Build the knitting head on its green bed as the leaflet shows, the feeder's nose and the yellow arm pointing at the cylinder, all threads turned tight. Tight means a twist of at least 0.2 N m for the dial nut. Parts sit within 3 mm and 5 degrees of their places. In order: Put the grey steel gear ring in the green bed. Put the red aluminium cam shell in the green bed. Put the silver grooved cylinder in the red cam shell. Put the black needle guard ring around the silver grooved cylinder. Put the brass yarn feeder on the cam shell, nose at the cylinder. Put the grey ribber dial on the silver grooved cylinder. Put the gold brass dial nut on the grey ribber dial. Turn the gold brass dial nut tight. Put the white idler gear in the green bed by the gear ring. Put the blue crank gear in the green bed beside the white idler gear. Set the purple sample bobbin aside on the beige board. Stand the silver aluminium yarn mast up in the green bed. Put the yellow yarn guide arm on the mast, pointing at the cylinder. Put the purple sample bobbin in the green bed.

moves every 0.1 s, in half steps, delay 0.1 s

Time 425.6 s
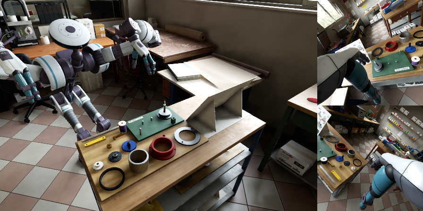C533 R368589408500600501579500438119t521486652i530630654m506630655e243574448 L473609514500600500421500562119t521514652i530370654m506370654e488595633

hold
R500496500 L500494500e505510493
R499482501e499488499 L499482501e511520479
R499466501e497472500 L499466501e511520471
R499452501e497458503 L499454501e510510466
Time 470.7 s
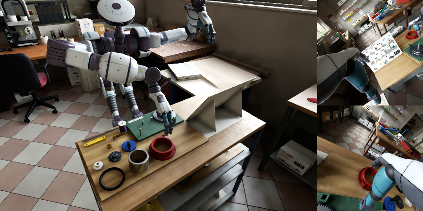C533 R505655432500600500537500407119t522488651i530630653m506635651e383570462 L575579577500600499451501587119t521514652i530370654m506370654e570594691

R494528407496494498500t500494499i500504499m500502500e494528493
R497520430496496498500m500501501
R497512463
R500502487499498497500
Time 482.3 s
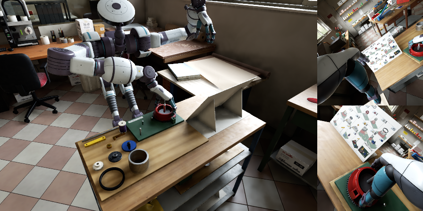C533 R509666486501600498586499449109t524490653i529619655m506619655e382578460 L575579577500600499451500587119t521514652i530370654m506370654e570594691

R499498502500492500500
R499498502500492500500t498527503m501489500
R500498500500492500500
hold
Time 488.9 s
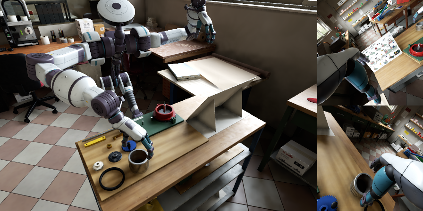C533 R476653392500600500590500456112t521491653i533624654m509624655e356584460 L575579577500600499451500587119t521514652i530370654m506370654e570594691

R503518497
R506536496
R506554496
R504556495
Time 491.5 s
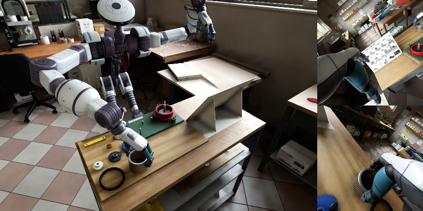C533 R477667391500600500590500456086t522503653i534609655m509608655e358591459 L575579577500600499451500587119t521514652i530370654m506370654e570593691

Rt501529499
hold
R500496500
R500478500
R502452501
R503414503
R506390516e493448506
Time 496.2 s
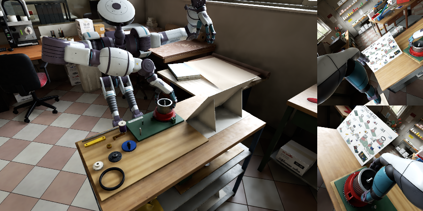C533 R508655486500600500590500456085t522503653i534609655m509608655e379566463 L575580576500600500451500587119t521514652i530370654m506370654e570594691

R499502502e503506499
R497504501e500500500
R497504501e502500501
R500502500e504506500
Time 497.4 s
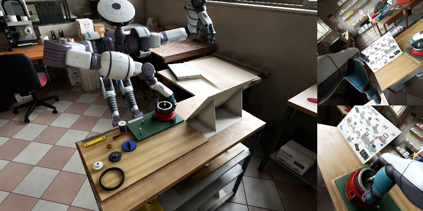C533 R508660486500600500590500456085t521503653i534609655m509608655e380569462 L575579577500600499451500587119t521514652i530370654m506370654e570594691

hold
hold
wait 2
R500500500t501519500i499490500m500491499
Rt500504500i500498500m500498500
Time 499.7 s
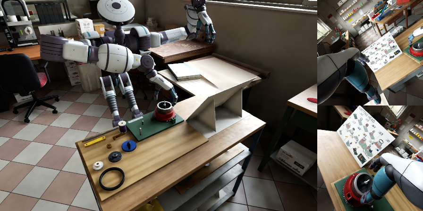C533 R508649486500600500590500456101t521497653i534619655m509619655e378563463 L575579577500600499451500587119t521514652i530370654m506370654e570593692

Ri500501500
Rt500492499i499509497m500504499
Rt499480494i498521490m499517493
Rt499470487i497529484m498530485
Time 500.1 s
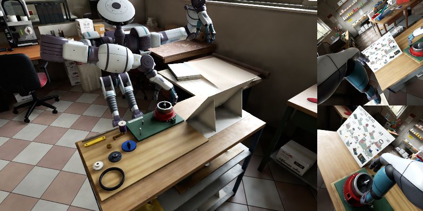C533 R508649486500600500590500456110t521492653i533624653m509621654e378563463 L575579577500600499451500587119t521514652i530370654m506370654e570593691

Rt501469482i497527483m498530483
Rt500479484m498519488
Rt500489489i499511491m499512491
Rm499507494
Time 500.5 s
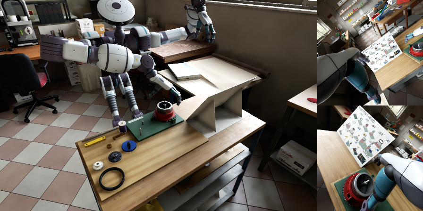C533 R508649486500600500590500456119t521458634i530655635m506654636e378563463 L575579577500600499451500587119t521514652i530370654m506370654e570593691

Rt500498497
R501500498t501504503i500499501m500499501
R490504482t500510509i500495505m500495505
R479506459t500512510i500492508m500491509e466506497
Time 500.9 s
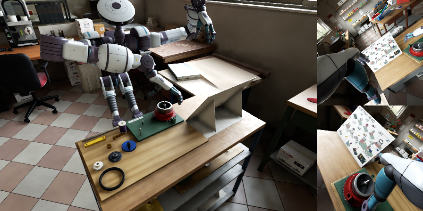C533 R508649486500600500590500456119t521458633i530658632m506658633e377564463 L575579577500600499451500587119t521514652i530370654m506370654e570593691

R463510432501498498500t500510507i500490509m500490509e442510497
R452510414499496497500t500510506i500489509m500489509e428516498
R444514402498496499500i500489509m500489509e426520499
R445514400500496500500t500505503i500489508m500489508e429522500
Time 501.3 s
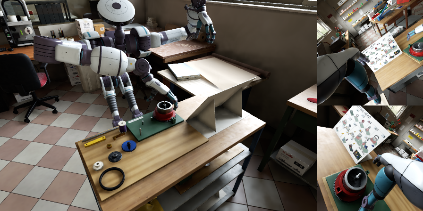C533 R500651471501600499591499458119t521472643i530646643m506646644e364566463 L575579577500600499451501587119t521514652i530370654m506370654e570593691

R446514402500496500500i500489507m500489507e433522502
R448514403500496500500t500502501i500493504m500494503e441520504
R448512403500496500500t500503502i500494503m500495502e447520504
R446514402500496500500t500506504m500498501e452524504
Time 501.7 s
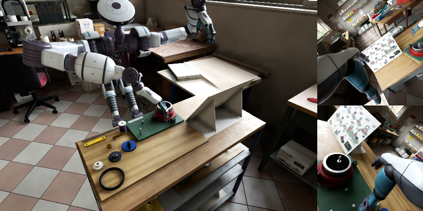C533 R490653451501600499592499461119t521477646i530635651m506634652e352571463 L575579577500600499451501587119t521514652i530370654m506370654e570593692

R446514402t500503502m500500501e456524504
R444514402500498500500t500506501i500494502m500496501e461526504
R446512402500496500500t500502500i500500501m500499500e468526503
R446514402500496500500t500502501
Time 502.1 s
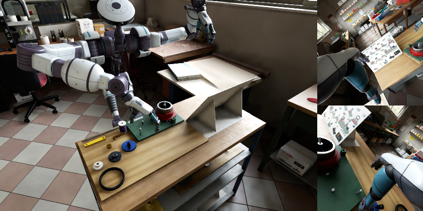C533 R478656431501600500593499463119t521483649i530629653m506631653e344576464 L575579577500600499451500587119t521514652i530370654m506370654e570593691

R449512401498496499500t500506502i500497500m500499500
R446514402498496499500t500513503i500491502m500495501
R446514402498496499500t500498500i500502499m500501500e487528500
R446514402500496500500i500506499
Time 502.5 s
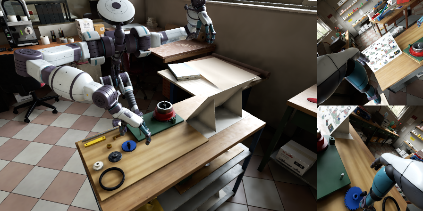C533 R467659411502600499594498467115t521491651i530625654m506629654e339583464 L575579577500600499451500587119t521514652i530370654m506370654e570593691

R448514403500496500500t500494500
R448514403
R446514402497496501500e514526493
R448514403
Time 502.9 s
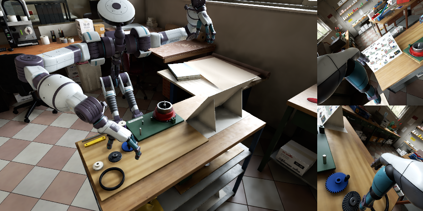C533 R457662392502600500595498469119t521484651i530632653m506632653e341591463 L575579577500600499451501587119t521514652i530370654m506370654e570594691

R454510417498496499500
R463512437500498500500
R478506461
R492502483
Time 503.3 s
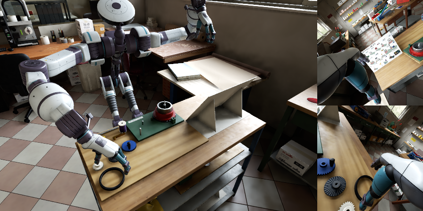C533 R448664376503600500596497472119t521485651i530632653m506632653e345596462 L575579577500600500451500587119t521514652i530370654m506370654e570593691

hold
hold
R503514497
R505532494
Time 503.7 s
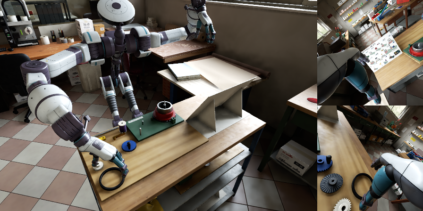C533 R447664375502600499596498472119t521485651i530632653m506632653e345596462 L575579577500600499451500587119t521514652i530370654m506370654e570593691

R505550494501498503500e520514496
R503552493
R503544497
R500534500
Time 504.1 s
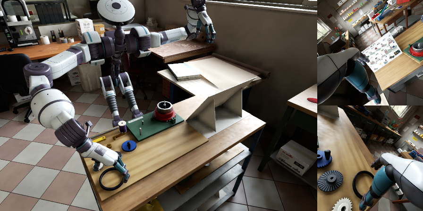C533 R448673373501600500596499472119t521485651i530632653m506632653e349600461 L575579577500600500451500587119t521514652i530370654m506370654e570593691

R500516500
hold
hold
hold
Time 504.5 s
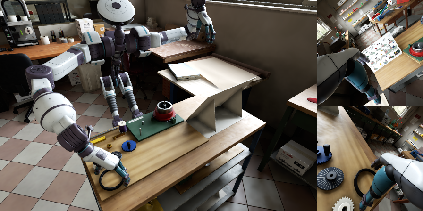C533 R448676374501600499596499472119t521485651i530632653m506632653e349601461 L575579577500600499451500587119t521514652i530370654m506370654e570593691

hold
R500504500
R500506500
R500508500
R500506500
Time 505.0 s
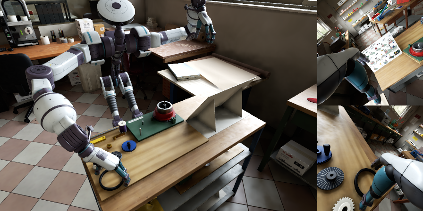C533 R448677374501600499596499472119t521485651i530632653m506632653e349602461 L575579577500600499451500587119t521514652i530370654m506370654e570593691

R500508500
R500508500
R500508500
R500508500
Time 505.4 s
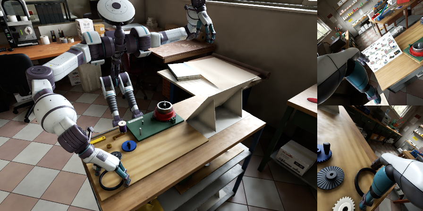C533 R448678374501600499596498472119t521485651i530632653m506632653e349602461 L575579577500600499451500587119t521514652i530370654m506370654e570593691

R500500500t500499500
hold
hold
hold
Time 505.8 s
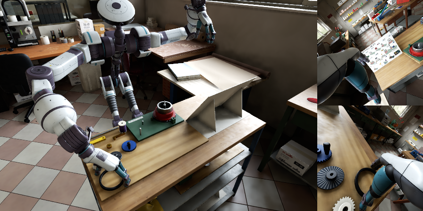C533 R448678374501600499596499472119t521484651i530632653m506633653e349602461 L575579577500600499451500587119t521514652i530370654m506370654e570593691

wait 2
Rt500504502i500497501
Rt500507502i500494502m500496501
hold
Rm500496501
Rt500506501i500496500m500497501
Rt500507501i500495500m500497501
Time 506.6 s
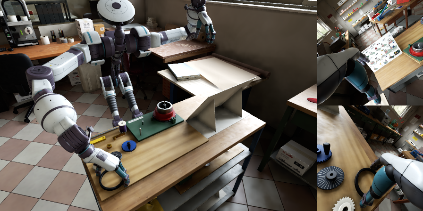C533 R449678374501600499596499472117t521490653i530626655m506630654e349602461 L575579577500600499451500587119t521514652i530370654m506370654e570593691

Ri500496500m500494501
Rt501500500i500501500
Rt500499500m500495500
Rm500495500
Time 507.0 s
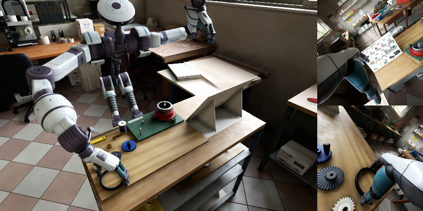C533 R449678374501600499596498472111t522493653i530624655m506626655e349602461 L575579577500600499451500587119t521514652i530370654m506370654e570593691

Rm500495500
Rm500494500
Rm500494500
Rm500494500
Rt500503500i500499500m500499500
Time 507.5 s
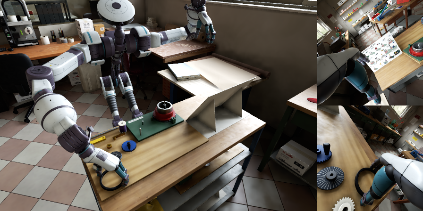C533 R449678374501600499596498472109t521493653i530623655m506620654e349602461 L575579577500600499451500587119t521514652i530370654m506370654e570593691

Rt500507502i500496501m500499501
Rt500511502i500494501m500498501
Rm500497501
R500504500m500496500
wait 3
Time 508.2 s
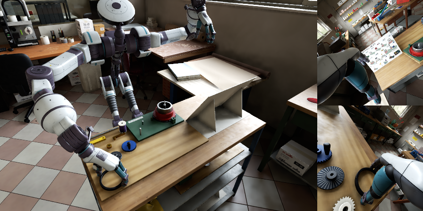C533 R448678374501600499596499472106t521495654i530622655m506621654e349602461 L575579577500600499451500587119t521514652i530370654m506370654e570593691

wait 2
R500480500
R501456503
R510432516
R522428539e480456506
R537438568e472454509
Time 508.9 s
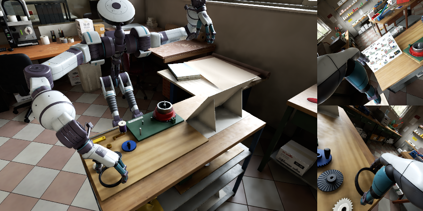C533 R450669376501600499596499472106t521495654i530622655m506621654e346597461 L575579576500600500451500587119t521514652i530370654m506370654e570593691

R547454590e472456509
R552468601e473458512
R554468602e483460508
R553470604e489466506
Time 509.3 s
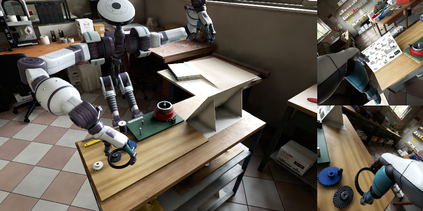C533 R459660394501600499596499472106t521495654i530622655m506621654e341588463 L575579577500600499451500587119t521514652i530370654m506370654e570593691

R553470604e495464506
R556466603e499460506
R556468603e507464503
R554468602e514464502
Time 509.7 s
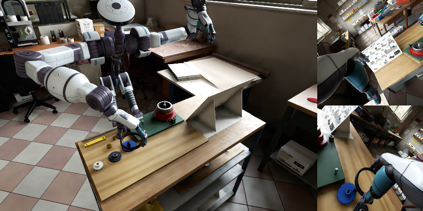C533 R470653415501600499596499472106t521495654i530622655m506621654e341580464 L575579577500600500451500587119t521514652i530370654m506370654e570593691

R554468602e517466501
R553470604e522466501
R556468603501500498500e526464501
R554470602e535462501
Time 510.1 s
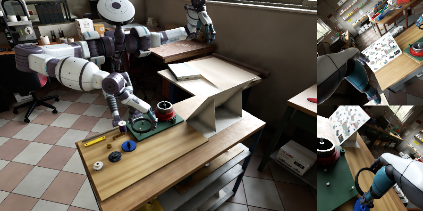C533 R481647436501600499596499472106t521495654i530622655m506621654e346573464 L575579577500600500451500587119t521514652i530370654m506370654e570593691

R554466602e539462501
R553468604e546460501
R553470604e550464501
R554468602e556458504
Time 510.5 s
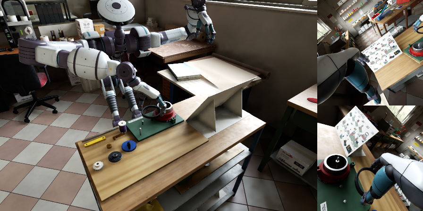C533 R492641457501600499596499472106t521495654i530622655m506621654e355564465 L575579577500600500451500587119t521514652i530370654m506370654e570593691

R554470602e560464503
R555472605e564462505
R551486600e568472505
R541526578e560492499
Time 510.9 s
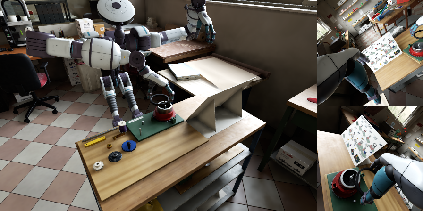C533 R503635478501600499596499472106t521495654i530622655m506621654e368557466 L575579577500600500451500587119t521514652i530370654m506370654e570593691

R526572549e551524490
R512590521e534542485
R504576506e517540486
R500544500e506524492
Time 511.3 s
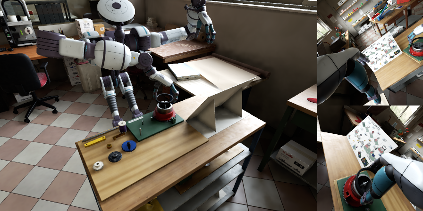C533 R508648487501600499596499472106t521495654i530622655m506621654e376562463 L575579577500600499451500587119t521514652i530370654m506370654e570593691

R497516501
hold
hold
hold
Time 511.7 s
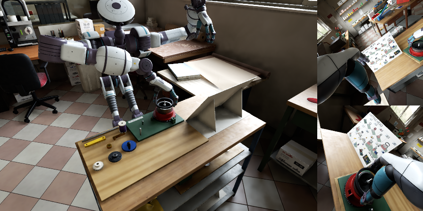C533 R508652487501600499596499472106t521495654i530622655m506621654e376564463 L575579577500600499451500587119t521514652i530370654m506370654e570593691

R499504497
R496508498
R496512500
R497512501
